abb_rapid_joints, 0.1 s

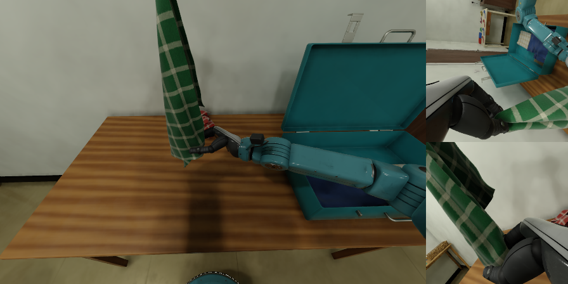R joints 70 40 -81 114 43 -10 106, 457 58 244, -26 94 -21, 96 27 0, 6, tips 15 33 124, 21 54 126, 4 54 125. L joints 117 20 -38 87 82 -99 -34, 498 77 592, 67 2 -75, -2 100 0, 0, tips 14 -40 125, 21 -51 126, 4 -50 125. Torso joints 264. Base. Head 0 46. Camera 166 0 560, 70 0 -72, 0 -100 0
T_ROB_R: MoveAbsJ [69.7,40.0,-80.6,113.7,42.6,-10.0,105.9], vmax, fine, tool0;
T_ROB_R: g_MoveTo 5.9;
T_ROB_R: Set_thumb [15.2,33.3,124.1];
T_ROB_R: Set_index [21.1,53.9,125.6];
T_ROB_R: Set_middle [4.3,54.5,125.0];
T_ROB_L: MoveAbsJ [116.9,19.7,-38.4,87.0,82.3,-98.7,-33.6], vmax, fine, tool0;
T_ROB_L: g_MoveTo 0.0;
T_ROB_L: Set_thumb [13.6,-39.8,125.0];
T_ROB_L: Set_index [20.8,-50.7,125.7];
T_ROB_L: Set_middle [4.3,-49.6,125.5];
Set_torso [264.1];
Set_base [0.0,0.0,0.0];
Set_head [0.0,45.7];

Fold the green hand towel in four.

T_ROB_R: MoveAbsJ [70.8,41.4,-81.7,114.1,43.6,-8.9,105.7], vmax, fine, tool0;
T_ROB_R: g_MoveTo 5.8;
T_ROB_R: Set_thumb [15.3,32.7,124.2];
T_ROB_R: Set_index [21.1,53.7,125.5];
T_ROB_R: Set_middle [4.3,53.5,125.0];
T_ROB_L: g_MoveTo 0.3;
T_ROB_L: Set_thumb [15.7,-52.5,120.9];
T_ROB_L: Set_index [20.7,-42.2,121.9];
T_ROB_L: Set_middle [4.6,-45.2,123.3];
Set_head [0.0,45.6];
